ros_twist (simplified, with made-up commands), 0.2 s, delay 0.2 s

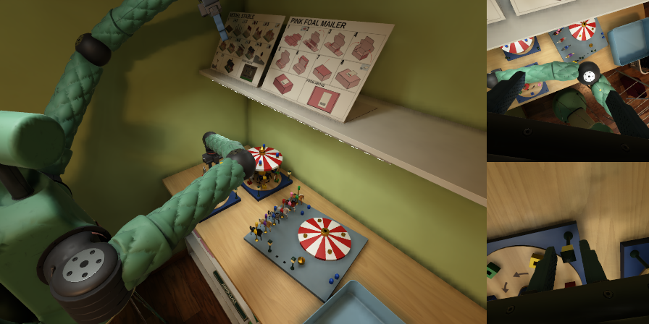R 845 245 83, 0 0 -100, 97 -22 0, 32. L 741 -28 833, 12 -33 -94, -71 -69 15, 110. Base. Camera 88 -685 968, 60 55 -58, 66 -75 -4

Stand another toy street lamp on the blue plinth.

right_twist: {linear: {x: 0.001, y: 0.001, z: 0.054}, angular: {x: 0.00, y: 0.00, z: 0.00}}
right_gripper: {position: 0.032}
left_twist: {linear: {x: 0.000, y: 0.000, z: 0.000}, angular: {x: 0.00, y: 0.00, z: 0.00}}
left_gripper: {position: 0.110}
cmd_vel: {linear: {x: 0.000, y: 0.000}, angular: {z: 0.00}}
